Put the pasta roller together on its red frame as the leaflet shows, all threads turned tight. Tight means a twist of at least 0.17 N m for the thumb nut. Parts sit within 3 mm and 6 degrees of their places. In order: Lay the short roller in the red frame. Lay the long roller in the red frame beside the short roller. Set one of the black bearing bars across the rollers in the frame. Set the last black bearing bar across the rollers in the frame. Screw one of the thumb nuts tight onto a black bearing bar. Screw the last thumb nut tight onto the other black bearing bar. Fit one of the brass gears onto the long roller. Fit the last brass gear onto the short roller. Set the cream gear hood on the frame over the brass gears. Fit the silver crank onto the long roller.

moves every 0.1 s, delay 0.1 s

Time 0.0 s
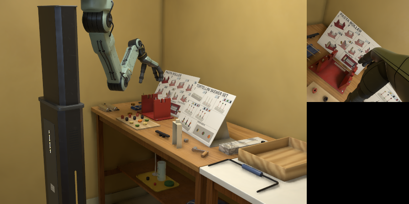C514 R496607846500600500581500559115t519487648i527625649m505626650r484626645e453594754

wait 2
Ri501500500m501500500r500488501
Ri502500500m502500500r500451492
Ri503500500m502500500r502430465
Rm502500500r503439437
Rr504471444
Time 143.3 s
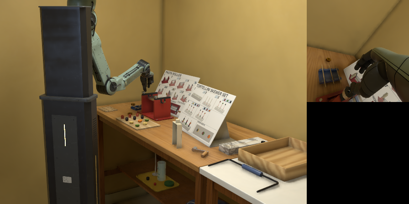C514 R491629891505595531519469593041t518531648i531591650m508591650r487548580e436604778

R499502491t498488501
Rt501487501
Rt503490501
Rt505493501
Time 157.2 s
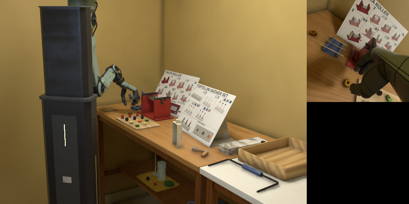C514 R462654876500600499593500536039t519527648i531585650m509585650r487549580e418607778

R500500500
hold
R500501500
R500506500
R500513500
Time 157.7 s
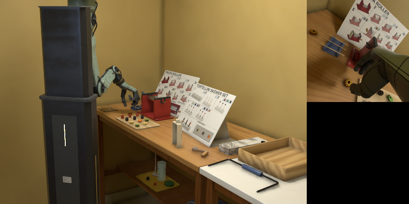C514 R462654876500600500593500536039t519527648i531585650m509585650r487549580e418607778

R500520499501500501500
R500524500
R500522500
R500517500
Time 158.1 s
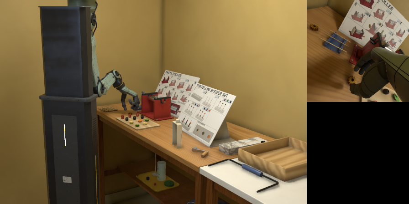C514 R462663876499600500593501536039t519527648i531585650m509585650r487549580e418608777

R500512500
R500509500
R500505500
hold
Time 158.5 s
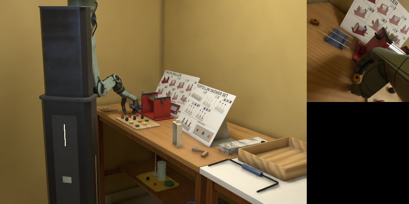C514 R462669876499600500593500536039t519527648i531585650m509585650r487549580e418608777

hold
Rt500501500m500498500
Rt500504500i500496500m500495500
hold
Rt500504500m500495500
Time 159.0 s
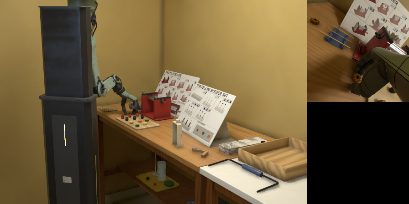C514 R462669876499600501593500536036t519528648i531584650m509583650r487549580e418608777

Rt500503500i500496500m500495500
Rt500503500m500495500
Rt500503500i500496500m500495500
Rt500499500i500496500m499500500
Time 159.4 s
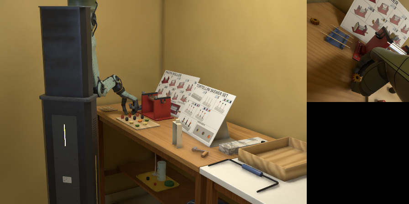C514 R462669876499600501593500536026t519533649i531578650m509577650r487549580e418608777

Ri500496500
Ri500496500
Rt501507499i499498500m500496499
Rt502522494i498492497m500489496r500500497
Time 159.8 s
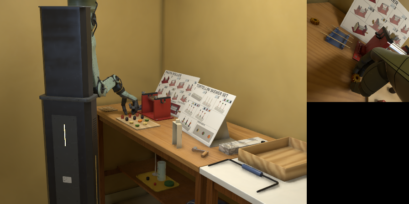C514 R462669876499600501593500536026t519531649i531574650m508577650r487549580e418608777

R500499500t503530490i498489495m500486494r500500496
R500492500t502527491i498487495
R501482499t502527491i498486495m499486494r500500497
R502472491499501500500t502527491r500500497
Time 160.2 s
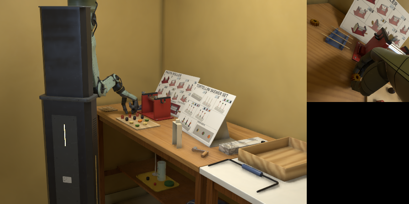C514 R462667876499600501593500536020t520536648i531575649m508575649r487549576e418608777

R504466480499502500500t503530490i498485495m499485494r500500497
R506468467498504501500t503534487i498483494m499484493r500500497
R508474456497505502500t504537485i497481493m499482492r500501497
R509479452497505502500r500501497
